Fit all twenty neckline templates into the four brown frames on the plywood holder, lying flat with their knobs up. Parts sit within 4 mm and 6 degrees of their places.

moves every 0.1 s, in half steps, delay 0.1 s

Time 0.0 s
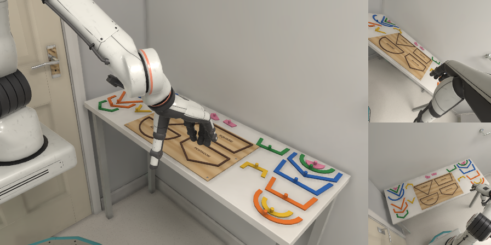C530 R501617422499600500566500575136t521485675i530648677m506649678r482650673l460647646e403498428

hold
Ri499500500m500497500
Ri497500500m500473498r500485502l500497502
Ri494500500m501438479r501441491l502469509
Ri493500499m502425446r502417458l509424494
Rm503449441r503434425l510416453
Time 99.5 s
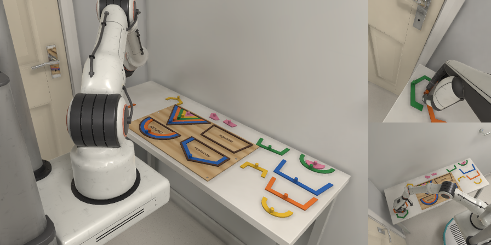C530 R422663580490599491433500574006t522547677i522586678m509562605r486557594l469556584e457540480

hold
Rt500506500i501495500
R499498498
Rt500506500i501494500
R501500497i500494500
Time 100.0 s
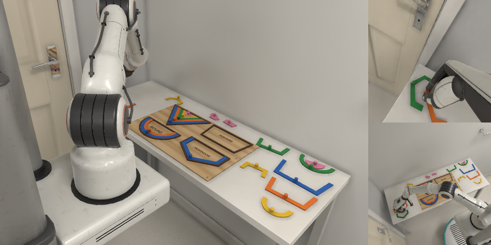C530 R422663580490599491433500574000t522551677i523582678m509562605r486557594l469556584e457540480

Rt500504499i500496499r500500499l501500500
Rt500508497i501494497m500500496r500501496l501500497
Rt501512496i502491496m500499495r500500496l501501496
Rt501511496m500500495r500500496
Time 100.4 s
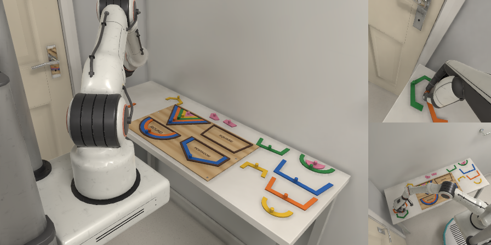C530 R422663580490599491433500574000t522553677i523581678m509562603r486558591l470556582e457540480

R501488497i502490497m500500495r500500496l501501496
R501470497i501490497m500500496r500500496
R510452486m500500496r500501496l500501497
R530446466502500499500m500500496r500501496l500501497
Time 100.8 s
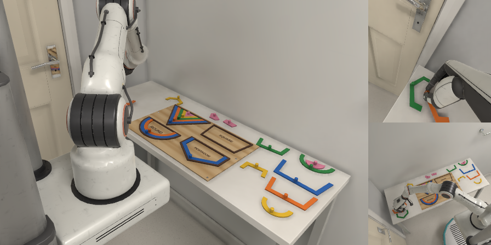C530 R423659580490599491433500574000t521553676i523581678m509562597r486557586l470557578e457539479

R550454445502502499500
R566470430502504499500m500500496r500501496l500501497
R576486419
R575496417499502498500m500501496r499501497l500501498
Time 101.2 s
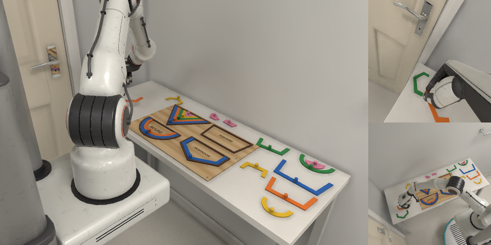C530 R435651568490599494435498576000t521553676i523580678m509562592r486559582l469559574e461526469

R576500416499504498500
R578500415499504498500m500501498r499502499
R577500418499502498500
R576500416501502497500
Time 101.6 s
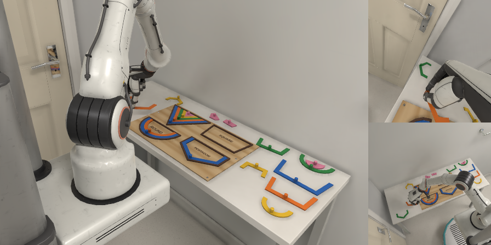C530 R451651550491599495437498578000t521553676i523580678m509564589r486560580l469559573e468517459

R576500416501504497500
R576500416
R577502418498502497500
R577502418498504497500
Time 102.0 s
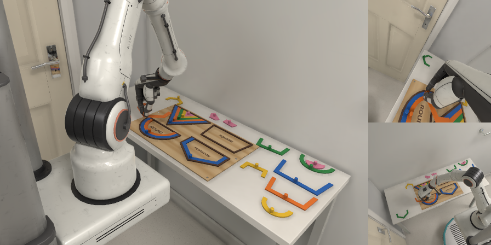C530 R468651533491600498439497579000t521553676i523580678m509564589r485560580l469559573e474510449

R579500417499504498500
R577500418499502498500
R578502415498502497500
R576500416498504497500
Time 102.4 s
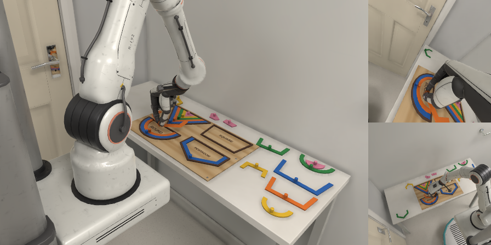C530 R485651515492600499441496581000t521553676i523580678m509564589r485560580l469559573e480507439

R577500418499504498500
R577500418501502497500
R576504419498502497500
R579506417498504497500
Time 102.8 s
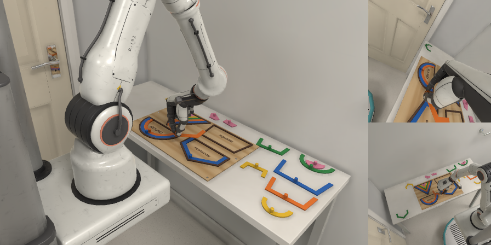C530 R502651498494600501443495582000t521553676i523580678m509564589r485560580l469559573e485505431

R570512425
R558524435498502497500
R539530457
R518532481
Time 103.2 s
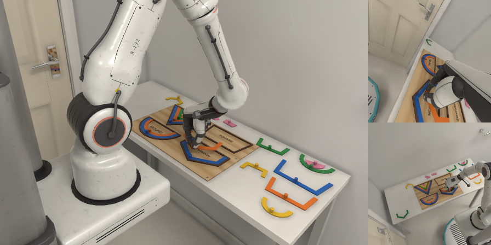C530 R516655483495600502446496584000t521553676i523580678m509564589r485560580l469559573e492506426

R506526494
R499514498499500498500
hold
hold
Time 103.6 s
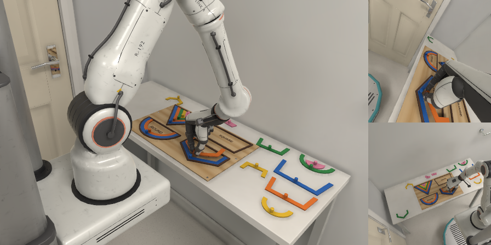C530 R517659482495600501445496584000t521553676i523580678m509564589r485560580l469559573e497508427

hold
R499500498499512506500
R498502497498524508500
R498504497499518506500
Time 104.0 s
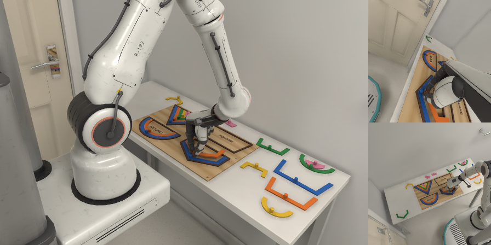C530 R517659482493600501451496587000t521553676i523580678m509564589r485560580l469559573e497508427

R499502498
R499504498t503510498r500501499
R499506498
R498504497501500502500
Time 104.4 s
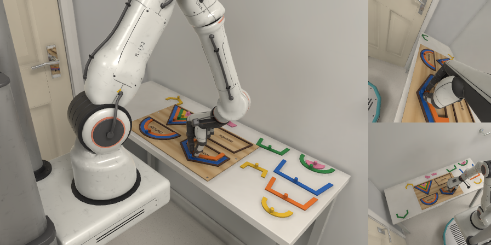C530 R517660482491600501455496589000t522553677i523580678m509564589r486561580l469559573e498509427

R497500495499500503500
R498498497496500505500
R500500500493500507500
R501502502493500507500
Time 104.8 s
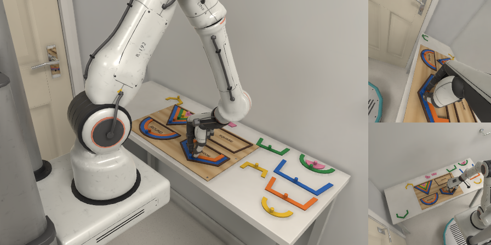C530 R516661481488599499456496590000t522553677i523581678m509564589r486561579l469559573e498509427

R501502502494500506500
R500502500497500502500
hold
hold
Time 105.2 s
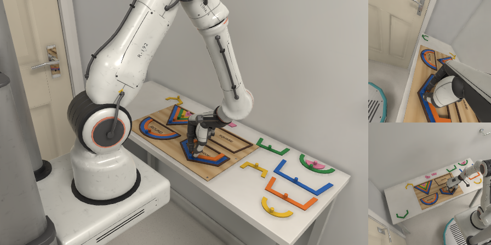C530 R516661482485599495456498590000t523553677i523580678m509564589r486561579l469559573e500511428

hold
R504496499502494506500t500510497
R507490500503488512500
R506490501502490511500
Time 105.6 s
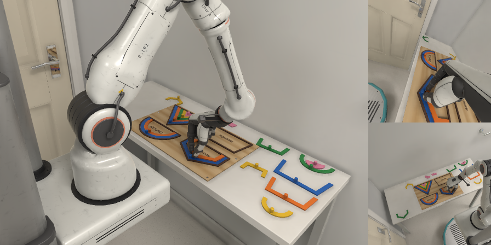C530 R517660482482598496453495588000t522553677i523580678m509564589r486561579l469559573e501511429

hold
hold
hold
hold
R496502498505500489500
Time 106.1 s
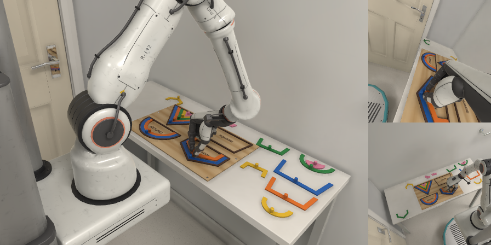C530 R517659482479598496451493587000t522553677i523580678m509564589r486561579l469559573e503513429

R492504496508500480500
R494504494506500484500
R498504497
R499504498
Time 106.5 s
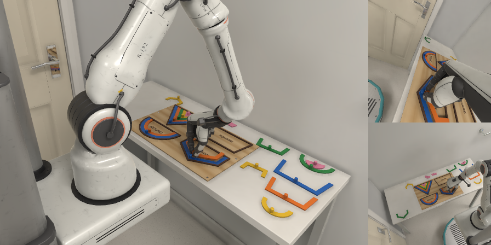C530 R516660482489599499450495587000t522553677i523580678m509564589r486561579l469559573e500510428

R498502497498500501500
R499500498494500506500
R502498499491500508500
R503500501493500507500
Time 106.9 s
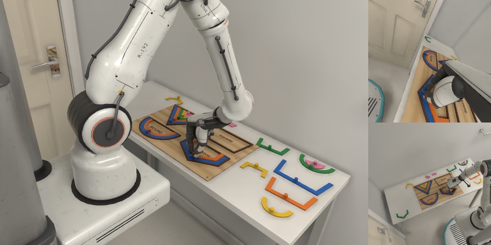C530 R516661481487599498450496587000t522553677i523580678m509564589r486561579l469559573e500511428

R501500502494500506500
hold
hold
hold
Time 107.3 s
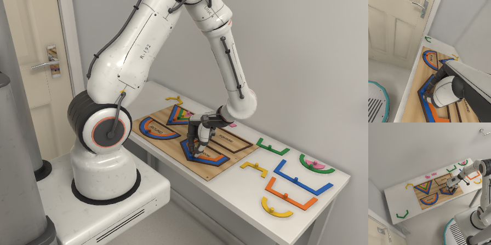C530 R517661482483598493450497587000t522553677i523580678m509564589r486561579l469559573e502512430

R499500498
hold
R497500499
hold
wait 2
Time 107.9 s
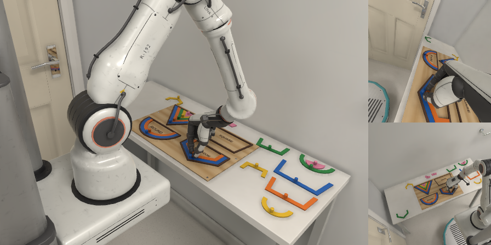C530 R516661482483598493451497587000t522553677i523580678m509564589r486561579l469559573e502512430

Rt500505498i501495498
Rt501500500i500499500
Rt500499500i500501500
Rt500498500i500502500
Rt500498500i500502500
Rt500497500i499503500
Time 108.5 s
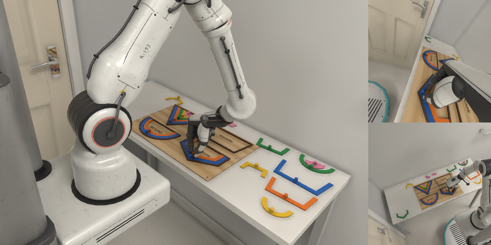C530 R516661482483598493451497587000t522552677i523582678m509564589r486561579l469559573e502512430

Rt500493500i499504500m500499506r500498505l501498503
Rt499493500i499503500l500498504
Rt499494500i500501500m499499511r500496506l501497508
Rt499496500r500498508l500499505
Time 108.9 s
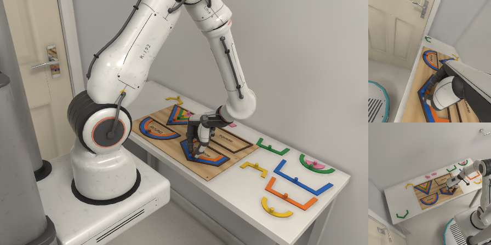C530 R516661482483598493451497587006t522547676i522587678m510563594r486559583l469558575e502512430

R501490497m499501505l500500504
R501472497m500500503r500501505l501500502
R519464492502498499500t500501501m500500503r500500503l501500502
R552468480502498496500t500503500l501500502
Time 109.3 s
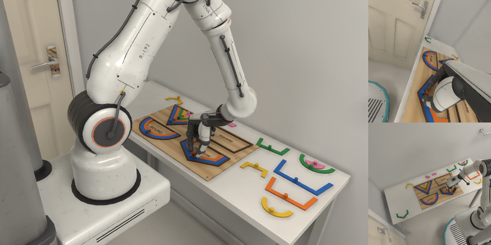C530 R516659482483598493451497587009t521544676i522587678m509562602r486557591l469556582e500511429

R578478470502498496500m500500502l500500502
R594488464501498494500r500500501
R600496463501498494500l501499501
R600500463501496494500
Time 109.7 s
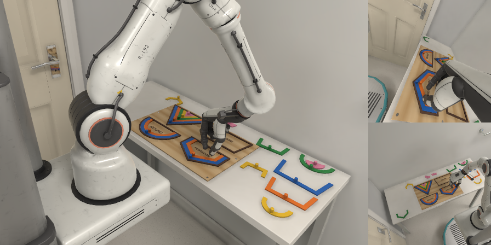C530 R532654476486599495449497586006t521546676i522586678m509562605r486557594l469556584e503511425

R598500464501496494500
R598500464500498493500
R598500464500498493500
R600498463500498493500
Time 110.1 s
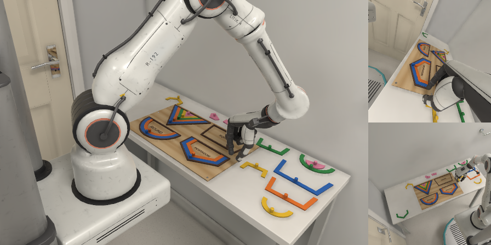C530 R554654469490599497447497585006t521547676i522586678m509562605r486557594l470555585e513518421

R600498463502498492500
R598500464502496492500
R598500464503496493500
R597502465503498493500
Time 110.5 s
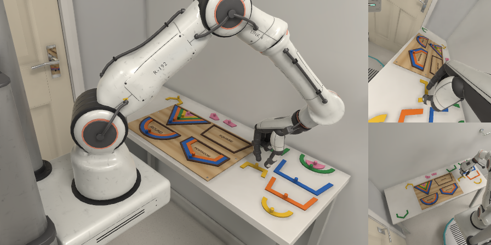C530 R577654461495600498445499584006t521547676i522586678m509562605r486557594l470555585e524527418

R589504468500498493500
R575510472500498493500
R554516481
R533520488501500494500
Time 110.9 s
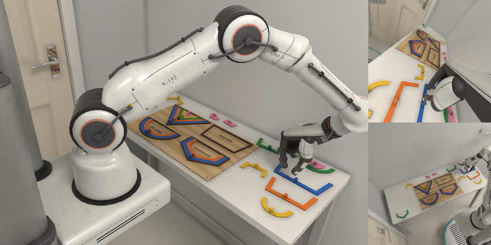C530 R596655454498600500444499583006t521547676i522586678m509562605r486557594l470555585e533538415

R514514496
R502506499
hold
hold
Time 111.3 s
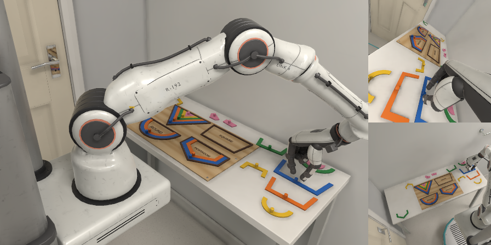C530 R602659452500600500444499583006t521547676i522586678m509562605r486557594l470555585e536543414

R498498501
hold
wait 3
R496496501
hold
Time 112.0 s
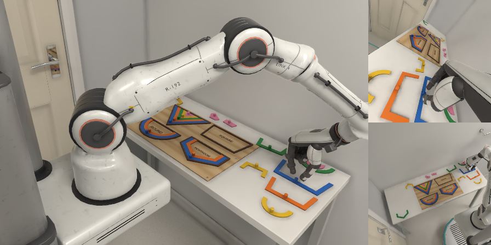C530 R601659452500600500444500583006t521547676i522586678m509562605r486557594l470555585e536543414

hold
hold
R497510499
R497520499
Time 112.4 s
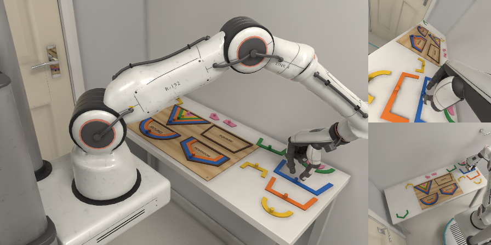C530 R601658453500600500444500583006t521547676i522586678m509562605r486557594l470555585e535542414

R499520498
R500514500
R497508499
hold
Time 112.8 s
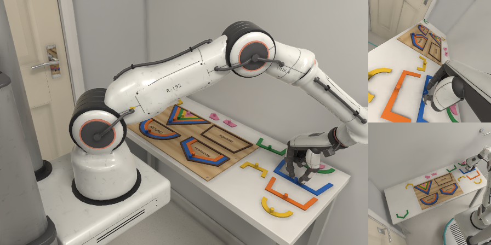C530 R601663453500600500444500583006t521547676i522586678m509562605r486557594l470555585e537545414

hold
hold
Rt500503500i500496500
Rt500504500i500495500
Rt500504500i501494500
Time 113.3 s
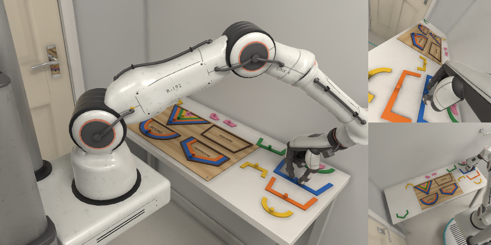C530 R601663453500600500444500583005t521547676i522585678m509562605r486557594l470555585e537545414

Rt500499500i501494500
Ri501494500
Ri501493500
Rt500505499i500496498r500500499
